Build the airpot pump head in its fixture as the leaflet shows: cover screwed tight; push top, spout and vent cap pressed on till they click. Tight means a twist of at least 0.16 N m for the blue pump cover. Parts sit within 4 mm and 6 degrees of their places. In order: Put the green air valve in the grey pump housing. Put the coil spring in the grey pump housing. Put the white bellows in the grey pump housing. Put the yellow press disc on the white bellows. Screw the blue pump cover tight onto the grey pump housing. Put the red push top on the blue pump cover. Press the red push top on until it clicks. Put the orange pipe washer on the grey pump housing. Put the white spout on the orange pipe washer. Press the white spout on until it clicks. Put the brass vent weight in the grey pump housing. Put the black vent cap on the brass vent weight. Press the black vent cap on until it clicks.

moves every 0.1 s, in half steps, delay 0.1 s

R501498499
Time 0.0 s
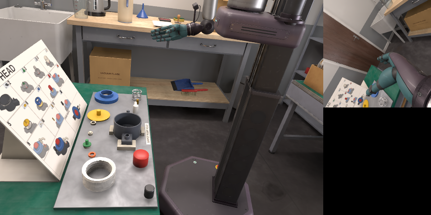C529 R510558537424516438442526578096t515488623i521606624m504606625r487607622l472604602e563460562

Rm500498500
Ri498500500m500481499r500489501l500498501
Ri496500500m500456485r500458494l502476507
Ri495500500m502445462r502437467l506446496
Rm502460456r503450448l507439468
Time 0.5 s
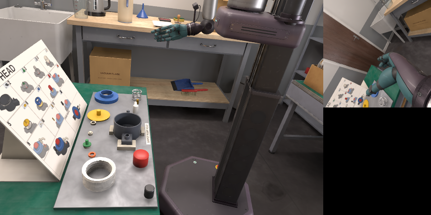C529 R510558537424516438442526577085t515488623i518605624m504572617r487576620l473589608e563459562

R501500499i498500500l505462455
Rl501489465
Rm500499494l500500486
Rt500501500i500499500m500500495r500501495l500501494
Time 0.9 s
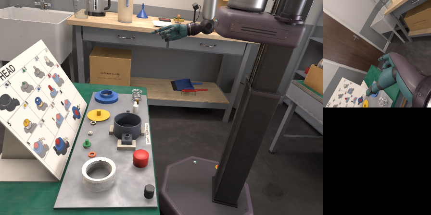C529 R510558537424516438442526577071t515488623i515605624m506543579r490539571l478538564e563460562

R495500485503496497500t500512501i500489501
R488504465508488494500t500514501i500487501
R474508436515476487500t500515501i500485501
R463512410522466482500t500513500i500486500
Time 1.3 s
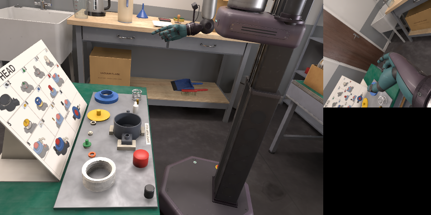C529 R509559534426519435440525576053t515500624i516593625m506544574r490540566l479539560e562459561

R452516389527460479500t500513500i500487500
R449518378530456479500t500513500i500488500
R449520372533454479500t500511500i500488500
R447520371534454480500t500509500i500488500
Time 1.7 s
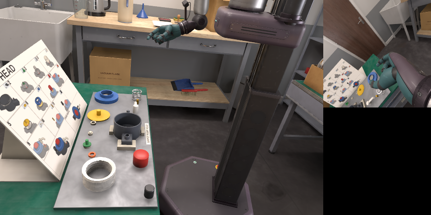C529 R502562517445537425427522565029t515516624i516577625m506543574r490540566l479539560e550455555

R448520369537454483500t500509500i500493500
R448520369538454485500t500508500i499495500
R450522368539454487500t500501499i500496499
R448522367538454488500t501510497i502486496m500500498r500500498l500501498
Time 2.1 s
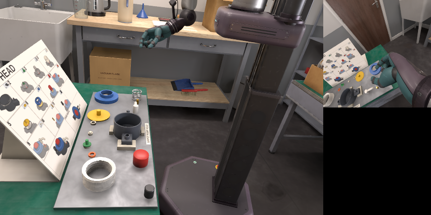C529 R494566496469557424414518548014t515526625i515567625m506543574r490540566l479539560e534449541

R448522367539454492500t500504499i500495499m501500500r500500499l500500499
R448524367539454492500t501514497i501489497m500500498r500500498l501501498e421478358
R450524368541454497500t499497501i498507502m500500501r500500501l501500501e430482348
R450526368540454498500t500504500i500497500m500501500r499500500l501500500e440486340
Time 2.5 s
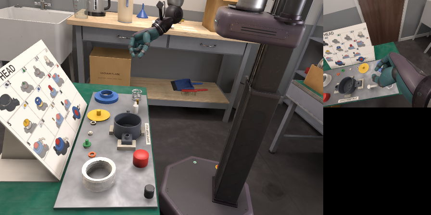C529 R486571474492574433405514527000t516535622i516556623m506543572r490540565l479539558e520446522

R451526366540454501500t499493502i499508502m500500502r500500501l500500501
R451526366540454504500
R452528365538454505500l500500501
R454530366539454508500
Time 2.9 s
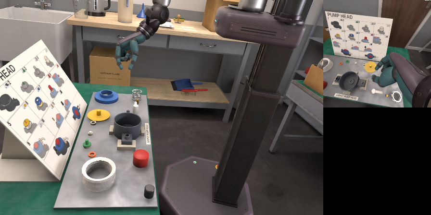C529 R479577453507587451401510504009t515530624i516564625m506543574r490540566l479539559e512444496

R455532368537456510500
R455534368537456512500
R457536369538456515500
R458538367536454517500
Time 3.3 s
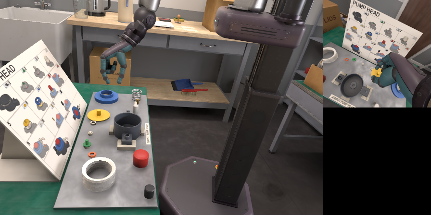C529 R471583432512596473402507481010t515529624i515565625m506543574r490540566l479539560e510446469

R458540370534454520500
R460544372532456521500
R462550379529458521500
R466556386527462521500
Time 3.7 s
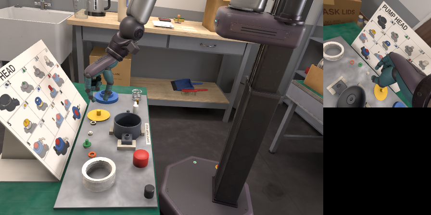C529 R464590412506600495410503457010t515529624i515565625m506543574r490540566l479539560e514455445

R473556408521468519500
R481554437515478513500
R490538467508488510500
R496522486
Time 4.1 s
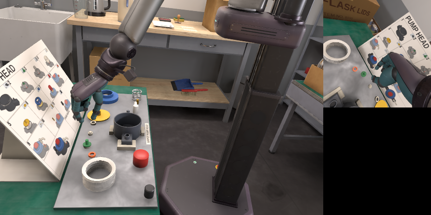C529 R459599397496600506418501442010t515529624i515565625m506543574r490540566l479539560e520468428

R501508496500498503500
hold
hold
hold
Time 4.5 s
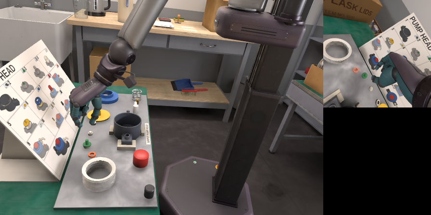C529 R459601396495600507419500441010t515529624i515565625m506543574r490540566l479539560e521472426

hold
hold
R503496503
R503494506
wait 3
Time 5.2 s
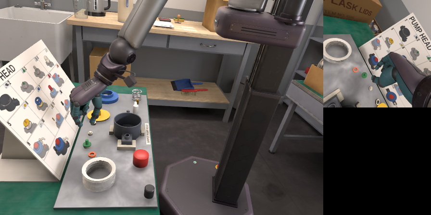C529 R459601396495600507419500441010t515529624i515565625m506543574r490540566l479539560e521471426

R503502500
R503522500
R503546500
R504570501
R503580500
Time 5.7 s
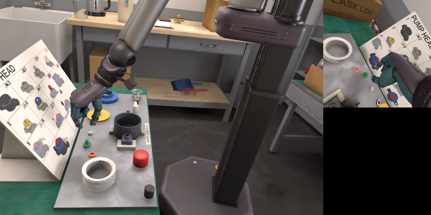C529 R459604396495600507419500441010t515529624i515565625m506543574r490540566l479539560e520474425

R504574501
R503558503500500500500e505564486
R503536503e508540488
Re503524494
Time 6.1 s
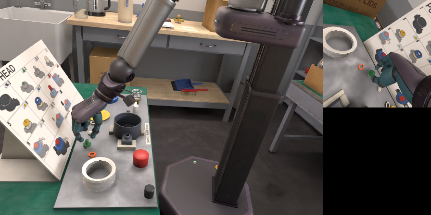C529 R459616396495600507419500441010t515529624i515565625m506543574r490540566l479539560e520485424

hold
hold
hold
hold
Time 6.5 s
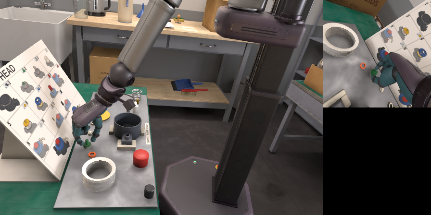C529 R459619396495600507419500441010t515529624i515565625m506543574r490540566l479539560e520488423

Rt500505500i500497500
hold
Ri500497500
Rt500504500i500496500
hold
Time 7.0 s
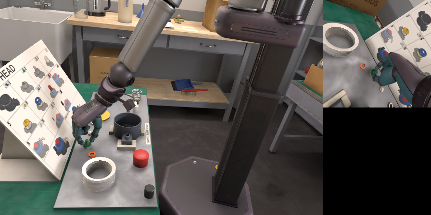C529 R459619396495600507419500441005t515533624i516562625m506543574r490540566l479539560e520488423

Rt500503500i500496500
Rt500504500i500496500
Ri500496500
Rt501504499i501496499m500500499l500500499
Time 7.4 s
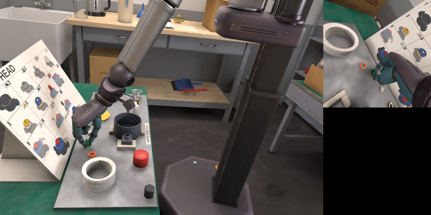C529 R459619396495600507419500441000t515536624i516559626m506543574r490540566l479539560e520488423

Rt501509497i501491497m500500497r500500497l500500497
Rt501513495i502487495
Rt501513495i502488495m500500497r500500497l501500497
R501488501t501514495i502486495m500500497r500500497l501501498
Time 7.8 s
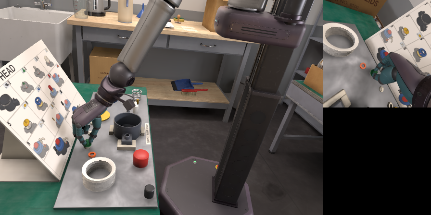C529 R459619396495600507419500441000t515537624i516557625m506543572r490540564l479539557e520488423

R503472503m500500497r500500497l501501498
R513454509m500500497r500500497l500500498
R529438524500502500500m500500497r500500497l500500498
R552434541
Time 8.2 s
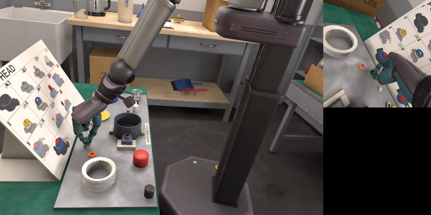C529 R459615397495600507419500441000t515537624i516557625m506544569r490540560l479540555e520485423

R571436559m500500497r500501498l500501498
R585446570500502500500
R593456576m500500497r499501498l500501498
R594468578500504500500
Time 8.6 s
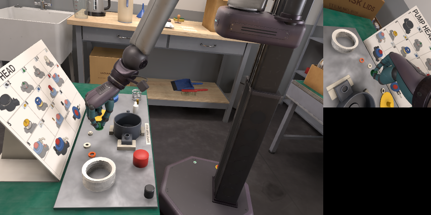C529 R469605404495600507419500442000t515537624i516557625m506544565r491541558l479541552e524472422

R591480575
R580494564t502514496m500501499r500502499
R560506549501502499500
R538512532
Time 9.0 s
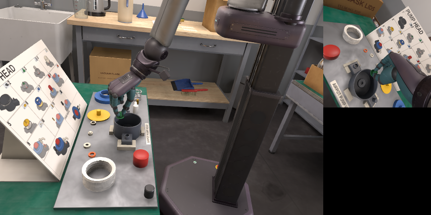C529 R483601417495600507418499443000t515537624i516557625m507544563r490542556l478541551e528465420

R519510517
hold
hold
hold
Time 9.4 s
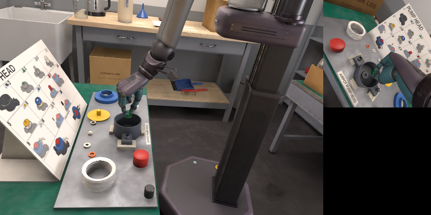C529 R488603421495600508417500444000t515538624i516557625m507545563r490543556l478541551e529467420

R503510503499500501500
R503524503496500504500e501534487
R504536501
R504544501494500503500
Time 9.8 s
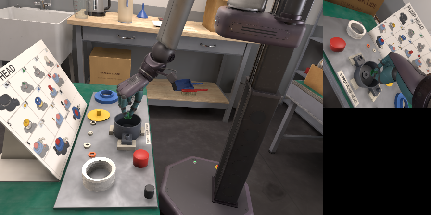C529 R488605421494600506417499444000t515538624i516557625m507545563r490543556l478541551e528468419

R501550501
R503556503
R501550501499500501500
R504540501
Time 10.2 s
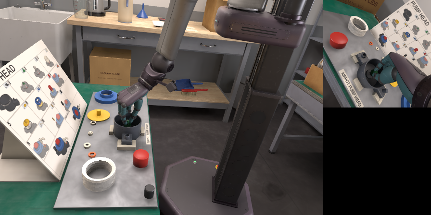C529 R488614421494600505417497444000t515538624i516557625m507545563r490543556l478541551e527477418

R503522500
hold
R501502501
hold
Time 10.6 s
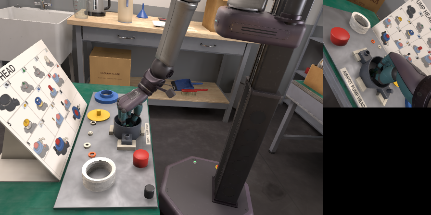C529 R488618421493600504417497444000t515538624i516557625m507545563r490543556l478541551e526483418

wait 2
Rt502511496i502489496
Rt501504499i501496499
Rt500499500i500501500
Rt500497500i500503500
Rt500495500i499505500
Rt500492500i499507500m500498503r500498504l500500503
Rt500494500i499505500m500497505r500499504l500499503
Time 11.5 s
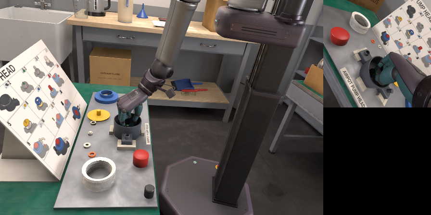C529 R488618421493600504417497444003t515534624i516560626m507545563r490543556l478541551e526483418

Rt500497500i500502500m500500506r500498507l501498506
R501494501m500500504l500499503
R501476501r500500503l500500503
R501456501m500500502r500500502l500500502
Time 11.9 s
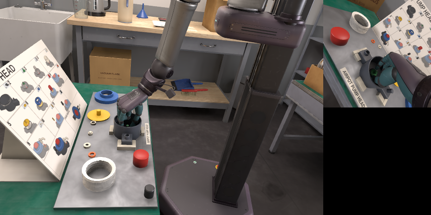C529 R488618421493600504417497444010t515529625i515565626m507543569r490541563l478539556e526483418

R501442501m500500502r500500502
R503444500m500500502e514448499
R503460500m500500502r500500502l501500501
Rm500500502
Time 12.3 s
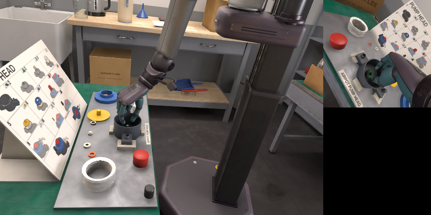C529 R488610421493600504417497444010t515529625i515565626m507543571r490541565l478539558e527475418

Rm500500502
Rm499501502
hold
hold
R503488524500502500500t500489500i499511500
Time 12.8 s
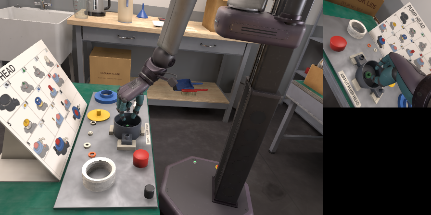C529 R488608420493600504417497444010t515529625i516565626m506543574r490541566l479539559e528473418

R504480547499506499500t500480500i499519500
R504476585499510499500
R505480610497512497500
R506486633497514497500
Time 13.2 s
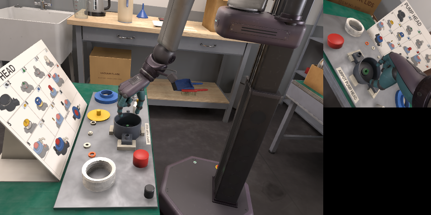C529 R488606426494600504416497446035t515513625i515581626m506544574r490541566l479539559e526471421

R508492643496514496500t500499500e437510572
R508496645496516496500e438516574
R509500648497516494500
R508504645497516494500
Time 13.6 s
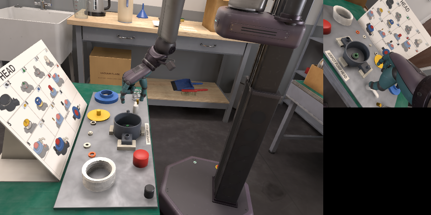C529 R489604448496600503412498453040t515509625i515584626m506544574r490541566l479539559e516471432

R507508647497516497500e441532595
R508514643497516497500e448542593
R508518634497516497500e455544591
R506522606497512497500e465540574
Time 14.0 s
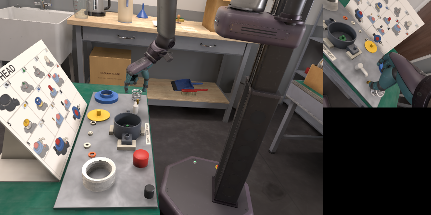C529 R489605472498600501408499461040t515509625i515584626m506544574r490541566l479539559e506476447

R506524576499508499500
R504518544499504499500
R502510521
hold
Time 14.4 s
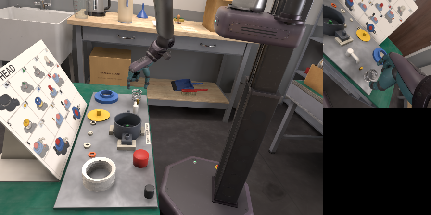C529 R490609487500600500406500467040t515509625i515584626m506544574r490541566l479539559e501482457

hold
hold
R503510500
R501522499
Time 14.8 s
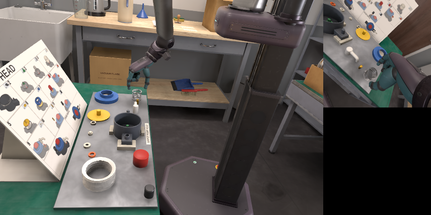C529 R490610487500600500406500467040t515509625i515584626m506544574r490541566l479539559e501483458

R503530500
R503530500
R503520500
hold
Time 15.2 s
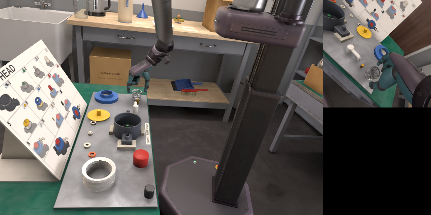C529 R490614487500600500406500467040t515509625i515584626m506544574r490541566l479539559e500487459

hold
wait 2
Rt500504500i500496500
hold
Rt500504500i500496500
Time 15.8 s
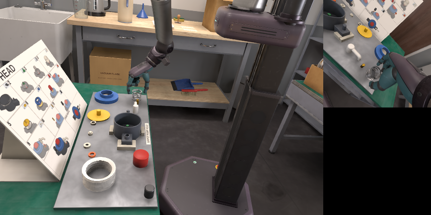C529 R490615487500600500406500467037t515511625i515582626m506544574r490541566l479539559e500488459

Rt500504500i500495500
Ri500494500
Rt500504500i500494500
Rt500504500i500493500
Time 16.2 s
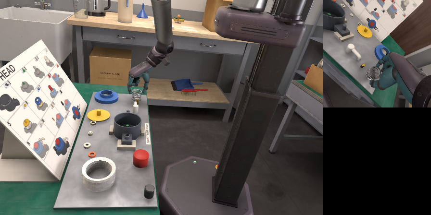C529 R490615487500600500406500467030t515515625i515576626m506544574r490541566l479539559e500488459

Rt500504500i500493500
Rt500501500i500498500
Rt501504499i501495499r500500499
Rt501509499i501490498m500500497r500500497l500500498
Rt501513498i501487497
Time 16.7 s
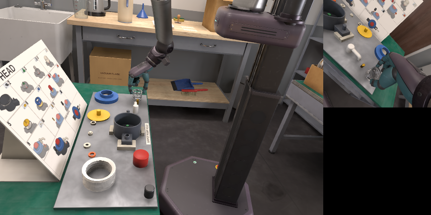C529 R490615487500600500406500467026t515517625i515573626m506544574r490541566l479539559e500488459

R501488499m501500497r500500497l501500497
R501468493t500514498i501488497m501500497r500500497
R500444473t500510499i501492499m500500497r500500497l501500498e514444470
R499430445500498500500t500506499i501495499m500500497r500500497l500500498
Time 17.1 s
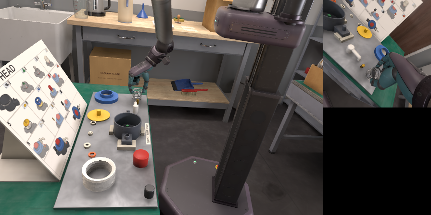C529 R490614487500600500406500467024t515518624i515570625m507544570r490541562l479540556e500486458

R497428414500496500500m500500497
R498434390r500501498l500501499
R497444378500494500500e557420417
R497454370500494500500
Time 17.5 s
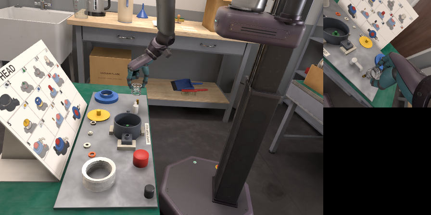C529 R489603475500600500406500465025t515518624i515571625m507544567r490541560l479540554e505473449

R496464367500494500500
R496472364500494500500
R496480364500494500500
R496486364500494500500e567472429
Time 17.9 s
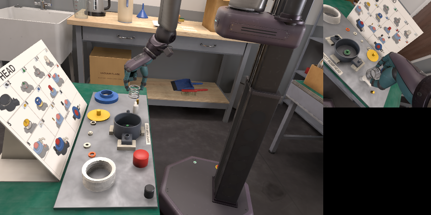C529 R489596453500600500407500463025t515518624i515571625m507544566r491541559l479541554e516463436

R495494366500494500500
R497506373500494500500
R496516391
R499526421
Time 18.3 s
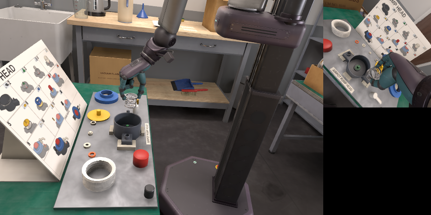C529 R488595431500600501409500459025t515518624i515571625m507544566r491541559l479541554e526459426

R501526455499498501500
R502518480
hold
hold
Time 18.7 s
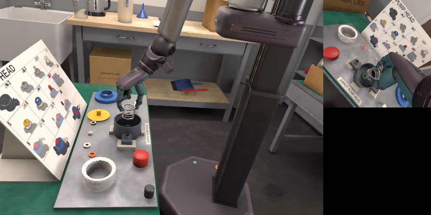C529 R488599421500600500409500458025t515518624i515571625m507544566r491541559l479541554e529463421

hold
R503508500501500499500
R503520497
R503542497
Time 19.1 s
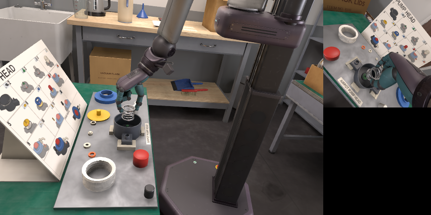C529 R488600420500600501409500458025t515518624i515571625m507544566r491541559l479541554e529464420

R503558497
R504564501
R501556501
R503538503
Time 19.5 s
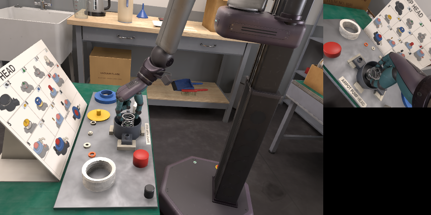C529 R488609420501600501409501458025t515518624i515571625m507544566r491541559l479541554e528471419

hold
hold
hold
hold
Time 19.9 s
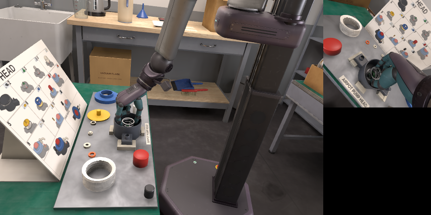C529 R488613420501600501409501458025t515518624i515571625m507544566r491541559l479541554e527476418

Rt501503500i500497500
R501498501t500501500i500499500
Rt500498500i500502500
Rt500496500i500504500
Rt500496500i500504500
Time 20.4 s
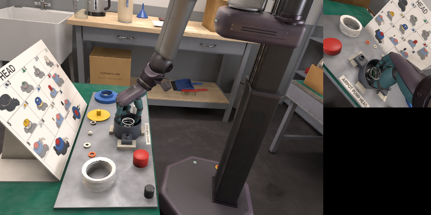C529 R488613420501600501409501458027t515516624i515573626m507544566r491541559l479541554e527476418

hold
Rt500501500i500503500m500500503r500500502l500500502
Rm500500505l500499504
R501492501m500500506l500499504
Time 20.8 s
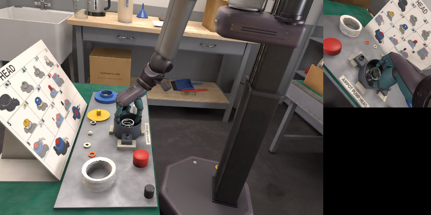C529 R488613420501600501409501458031t515514624i515577626m507544568r491541560l479540555e527476418

R501482501r500500502e508486497
R501474501
R501470501m500500501r499500502l500500501
R501474501r499500502l500500501
